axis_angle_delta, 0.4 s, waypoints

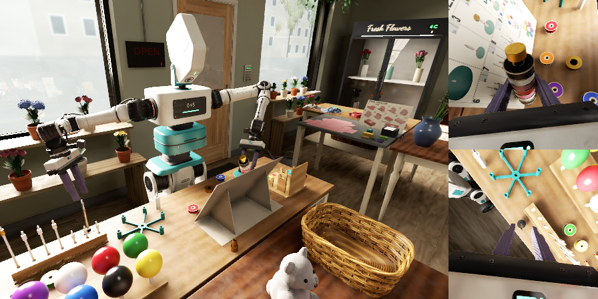R 217 -570 196, 15 16 -98, 71 -71 -1, 40. L 418 153 144, 26 -55 -80, -95 -28 -11, 55. Base. Camera 1174 -702 733, -68 63 -38, 67 74 3

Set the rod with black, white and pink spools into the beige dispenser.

right position: 0.0 0.0 0.0
left position: 3.5 9.6 2.2; rotation: 1.00 0.00 0.02 26.8; gripper: 4.7
base: 0.0 0.0 0.0
